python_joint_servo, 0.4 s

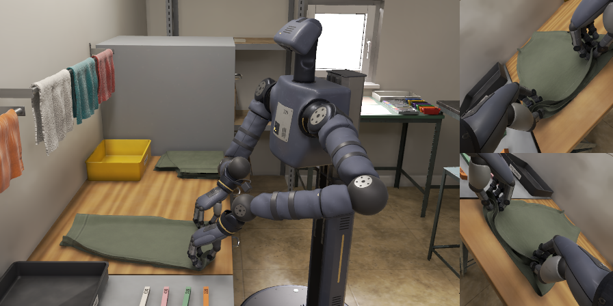R joints 30 0 -69 107 -9 -99 63, 412 102 17, 6 1 -100, 99 9 6, 0, tips 18 46 121, 23 60 126, 4 57 125, -12 53 122, -28 55 110. L joints 37 74 -62 116 56 -36 18, 469 283 17, 5 -3 -100, -86 51 -6, 0, tips 22 -44 121, 30 -59 125, 4 -59 125, -13 -55 122, -28 -56 109. Torso joints 672. Base. Camera 748 1357 731, -29 -90 -33, -95 31 1
right.servo_j([0.520, 0.002, -1.205, 1.869, -0.149, -1.736, 1.100])
right.gripper.move(0.000)
right.move_thumb(0.018, 0.046, 0.121)
right.move_index(0.023, 0.060, 0.126)
right.move_middle(0.004, 0.057, 0.125)
right.move_ring(-0.012, 0.053, 0.122)
right.move_little(-0.028, 0.055, 0.110)
left.servo_j([0.646, 1.292, -1.079, 2.023, 0.974, -0.626, 0.310])
left.gripper.move(0.000)
left.move_thumb(0.022, -0.044, 0.121)
left.move_index(0.030, -0.059, 0.125)
left.move_middle(0.004, -0.059, 0.125)
left.move_ring(-0.013, -0.055, 0.122)
left.move_little(-0.028, -0.056, 0.109)
torso.move(0.672)
base.move(0.000, 0.000, 0.000)

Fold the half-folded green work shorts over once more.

right.servo_j([0.520, 0.002, -1.203, 1.859, -0.142, -1.734, 1.097])
right.move_thumb(0.021, 0.075, 0.103)
right.move_index(0.019, 0.036, 0.115)
right.move_middle(0.004, 0.046, 0.120)
right.move_little(-0.028, 0.054, 0.110)
left.servo_j([0.645, 1.286, -1.085, 2.014, 0.979, -0.629, 0.302])
left.move_thumb(0.021, -0.074, 0.103)
left.move_index(0.020, -0.038, 0.116)
left.move_middle(0.005, -0.049, 0.121)
left.move_ring(-0.012, -0.053, 0.122)
left.move_little(-0.028, -0.055, 0.109)
